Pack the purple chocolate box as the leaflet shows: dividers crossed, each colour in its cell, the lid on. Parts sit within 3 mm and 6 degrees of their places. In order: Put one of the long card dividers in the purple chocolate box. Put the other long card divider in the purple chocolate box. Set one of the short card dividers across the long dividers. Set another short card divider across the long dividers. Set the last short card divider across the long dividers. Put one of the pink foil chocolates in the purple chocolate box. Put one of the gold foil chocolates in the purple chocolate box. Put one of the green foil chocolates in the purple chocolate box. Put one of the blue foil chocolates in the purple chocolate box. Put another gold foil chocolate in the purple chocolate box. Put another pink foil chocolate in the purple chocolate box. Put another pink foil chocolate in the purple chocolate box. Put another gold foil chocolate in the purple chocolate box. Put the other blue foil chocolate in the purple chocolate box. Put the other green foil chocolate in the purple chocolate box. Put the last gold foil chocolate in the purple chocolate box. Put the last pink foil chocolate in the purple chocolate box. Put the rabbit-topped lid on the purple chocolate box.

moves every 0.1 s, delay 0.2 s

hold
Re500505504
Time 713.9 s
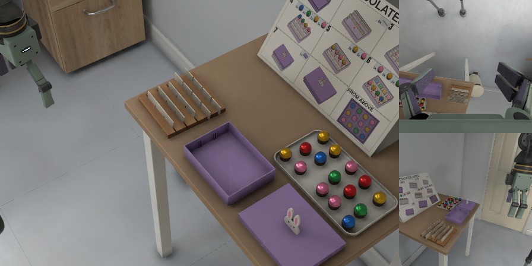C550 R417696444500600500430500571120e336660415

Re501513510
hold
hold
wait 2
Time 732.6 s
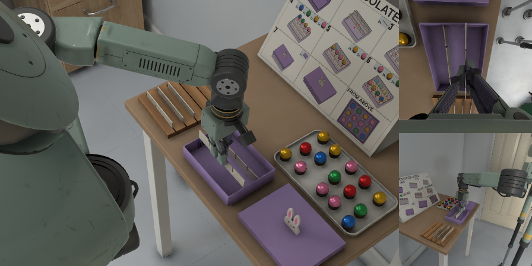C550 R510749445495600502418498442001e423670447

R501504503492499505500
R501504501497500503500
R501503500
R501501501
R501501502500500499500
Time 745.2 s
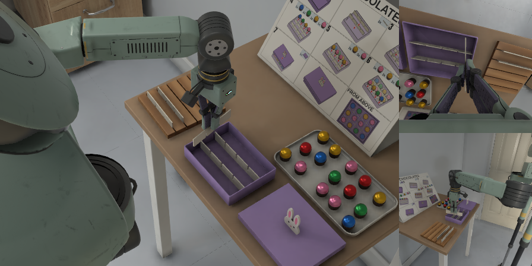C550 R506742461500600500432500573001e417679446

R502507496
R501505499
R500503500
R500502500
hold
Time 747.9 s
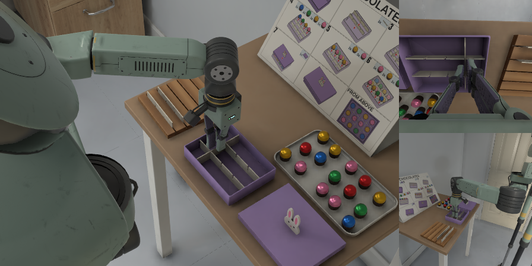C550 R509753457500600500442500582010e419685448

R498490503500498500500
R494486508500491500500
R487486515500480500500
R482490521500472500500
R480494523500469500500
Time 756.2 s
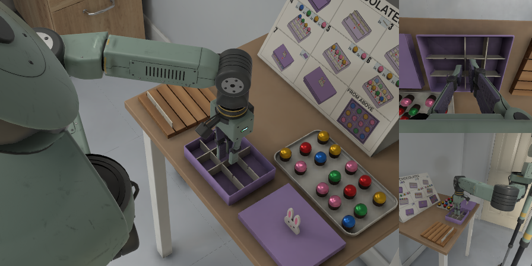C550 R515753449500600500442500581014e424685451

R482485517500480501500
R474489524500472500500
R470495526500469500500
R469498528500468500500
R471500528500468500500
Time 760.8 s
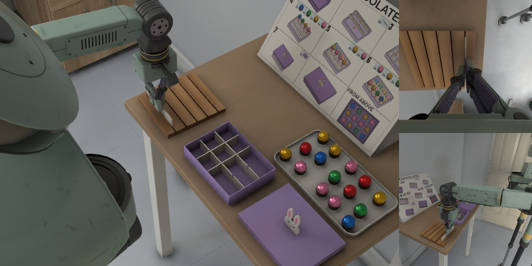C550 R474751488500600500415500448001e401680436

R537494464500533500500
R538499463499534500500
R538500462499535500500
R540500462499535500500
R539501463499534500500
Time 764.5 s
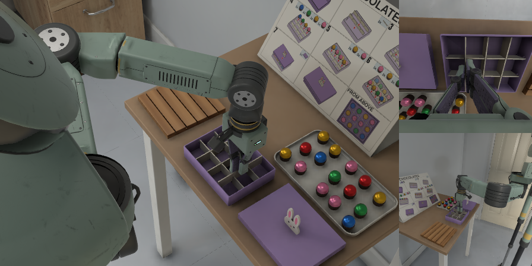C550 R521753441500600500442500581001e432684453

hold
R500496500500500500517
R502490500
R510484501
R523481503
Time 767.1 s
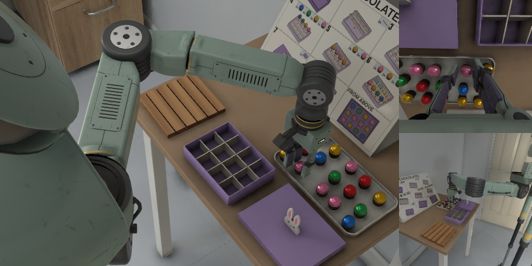C550 R553755443500600500443500582031e464686457

hold
hold
hold
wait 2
R500494500
R499486500
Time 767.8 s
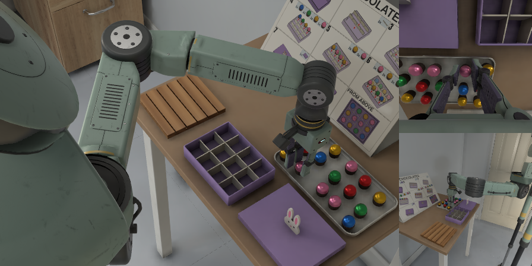C550 R553755443500600500443500582025e464686457

R494476499498500499500
R487471499497500498500
R477474498496500497500
R469483497496500497500
R462494497496500497500
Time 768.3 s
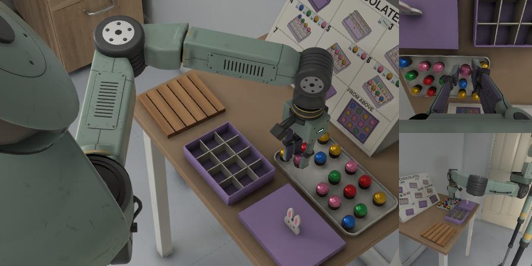C550 R552748443501600498443502582025e460682457

R460501496495500497500
R469505497
R482507499498500500500
R492508499
R498506499
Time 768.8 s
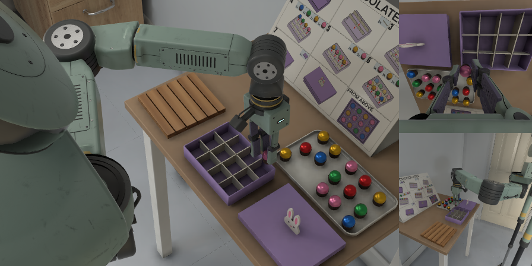C550 R534742442507599491443511581025e438684455

R500504500
hold
hold
hold
R500505500
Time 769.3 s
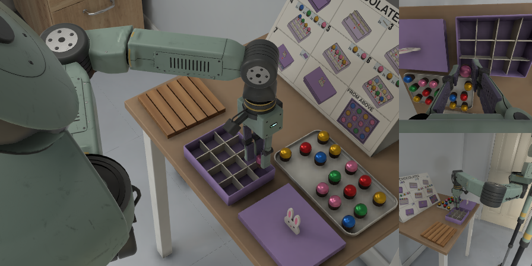C550 R530746442507599490443512581025e436686454

R500511499
R500514499
R500513500
R500509500
R500506500
hold
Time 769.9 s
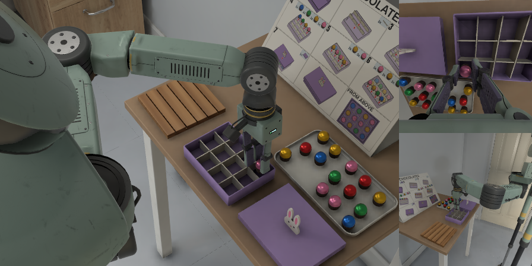C550 R530751441507599490443512581025e436688455

R500501500500500499503
hold
hold
hold
R502494501
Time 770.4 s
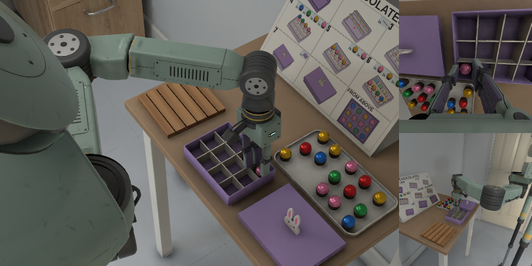C550 R530752441507599490443512581029e436689455

R505489504
R512487510502500502500
R520489515504500504503
R528494521506500505500
R531500523507500504500
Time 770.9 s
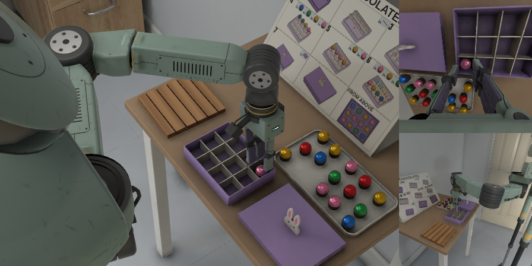C550 R533749443506599491443511581029e439687455

R523505517505500503500
R513507510
R505507505
R502506502
R500504500
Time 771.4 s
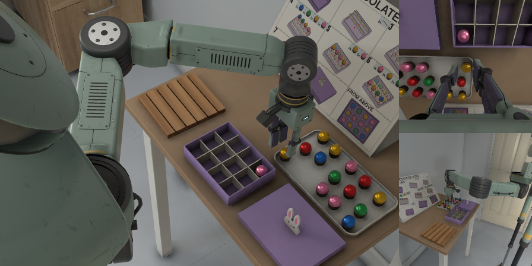C550 R546749452500600499443500582032e455684457

R500503500
hold
hold
hold
R500505500
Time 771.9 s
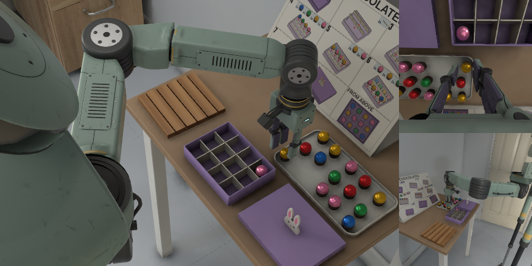C550 R546751453500600500443500582031e456685457

R500510501
R500511501
R500509500
R500506500
hold
hold
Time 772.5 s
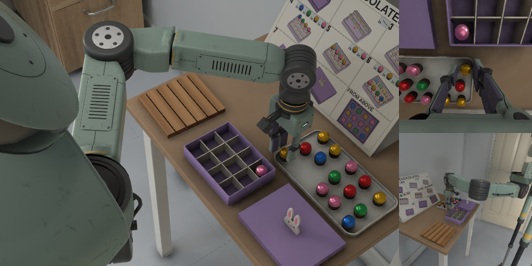C550 R546755453500600500443500582031e456687457

R500500500501500500493
hold
hold
hold
R500500500500500500497
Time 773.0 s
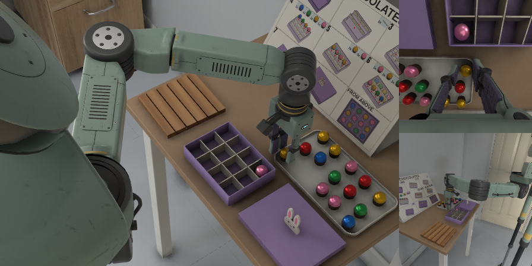C550 R546756453500600500443500582028e456687457

hold
hold
R499493500499500500496
R498486500499500500508
R494477499
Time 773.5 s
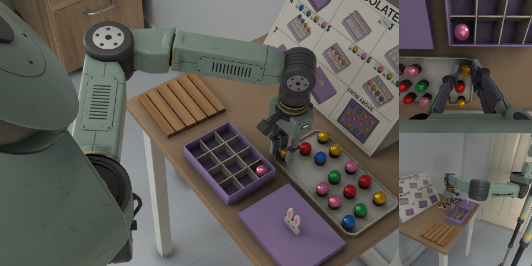C550 R546756453500600500443500582025e456687457

R489472497
R480475496
R472484495
R465494494
R463500493500500501500
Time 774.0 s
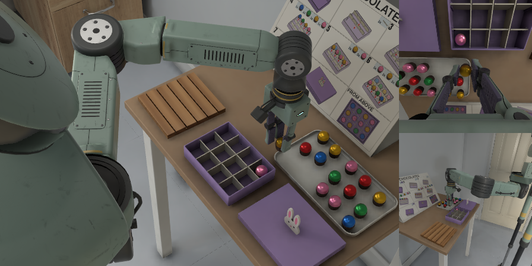C550 R541744452501600500443500582025e450681456

R471505494
R484507496
R493508498
R498506500
R500504500
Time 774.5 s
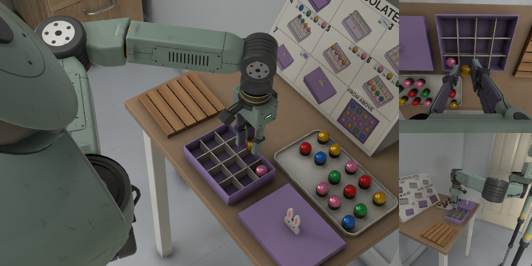C550 R526744449500600500443500582025e435681453

hold
R500501500
hold
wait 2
R500506500
R500511500
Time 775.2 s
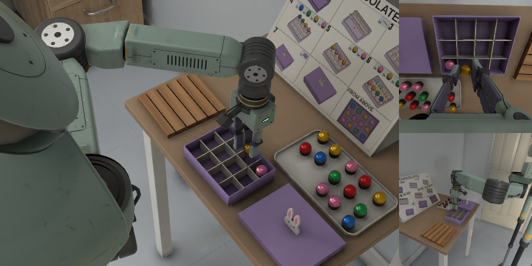C550 R525746449500600500442500582025e435682453

R500514500
R500513500
R500510500
R500506500
hold
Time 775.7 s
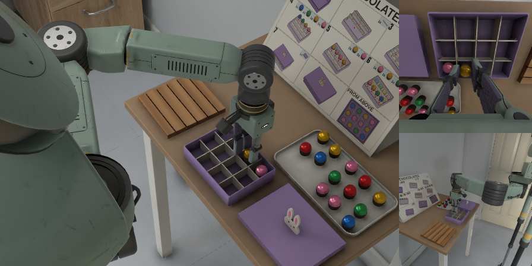C550 R525751449500600500442500582025e435684454

R500501500500500500510
hold
hold
hold
hold
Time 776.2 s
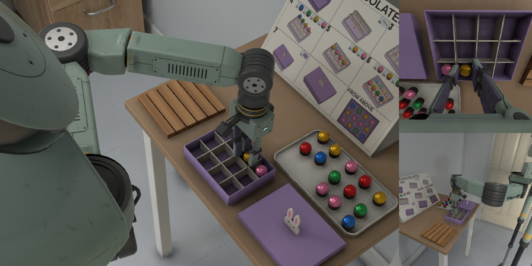C550 R525753449500600500442500582029e435685454

R500500500500500500492
hold
hold
hold
hold
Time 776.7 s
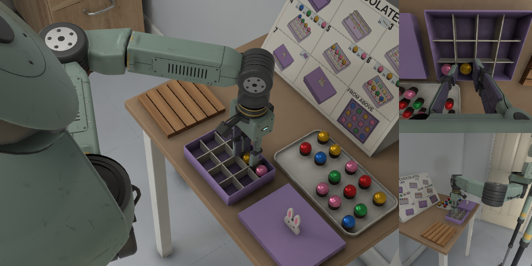C550 R525753449500600500442500582028e435685454

R502492500500500500504
R506485499500501500500
R518481495500504500500
R532482492500507500500
R545488489500509500500
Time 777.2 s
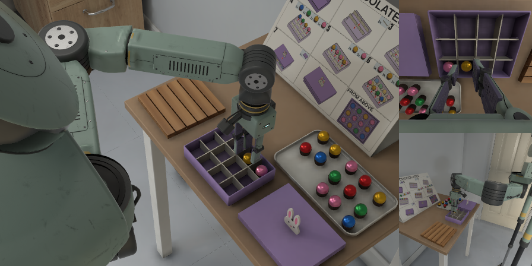C550 R526751449500600500443500582030e436683454

R553496487500510500500
R556500486500510500500
R556501486500510500500
R554503487500510499500
R548507489500509499500
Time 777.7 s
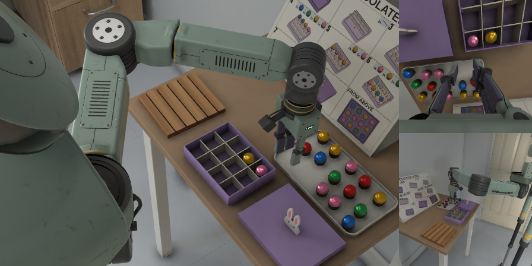C550 R550745443499600500457500590031e461682456

R533510492501506499500
R519512495501504499500
R507510499
R501507500
R499504501
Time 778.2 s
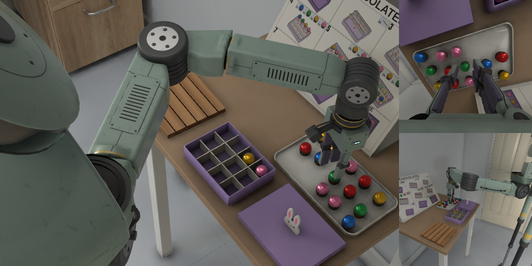C550 R570748437499600500469500595031e482685453

R499503501
hold
hold
hold
R500505500
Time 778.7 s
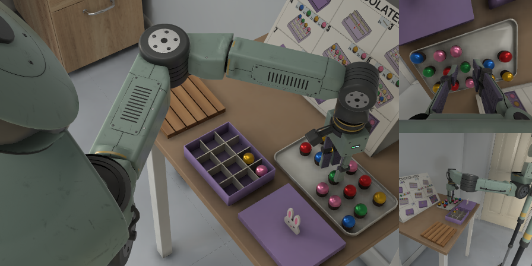C550 R571751437500600500470500595031e482686454

R500510500
R500512500
R500509500
R500505500
hold
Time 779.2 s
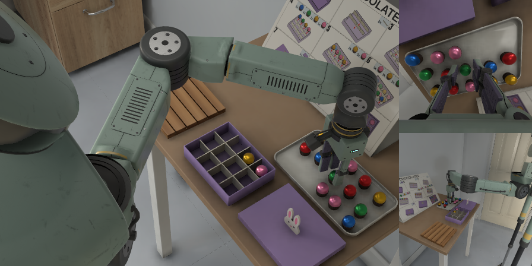C550 R571754437500600500470500595031e482687454

hold
R500500500500500500493
hold
hold
hold
hold
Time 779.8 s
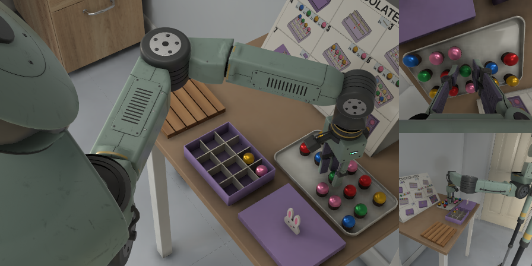C550 R571755437500600500470500595027e482688454

R500500500500500500497
hold
R500500500500500500496
R500500500500500500508
R500499500
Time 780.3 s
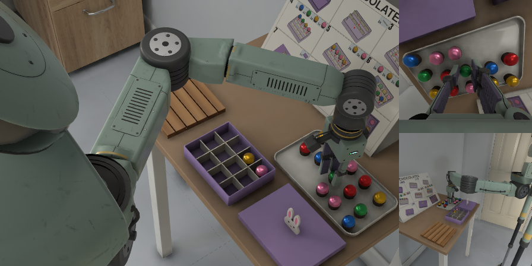C550 R571755437500600500470500595025e482688454

R500492500
R498484501500499500500
R490474504500497500500
R481470507500495500500
R467476513500493500500
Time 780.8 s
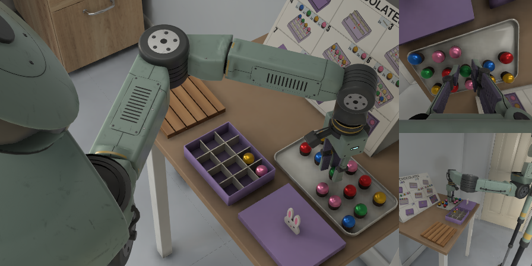C550 R570751438500600500469500595025e482686454

R455487517499492500500
R447495520499492500500
R446499520499492501500
R446500520500491501500
R446501520500491501500
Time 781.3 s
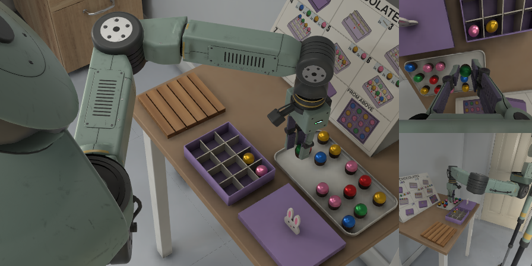C550 R552742445501600500458500591025e461681456

R447502519500492501500
R452503517499493501500
R467505512500495501500
R481508508500497501500
R492507503
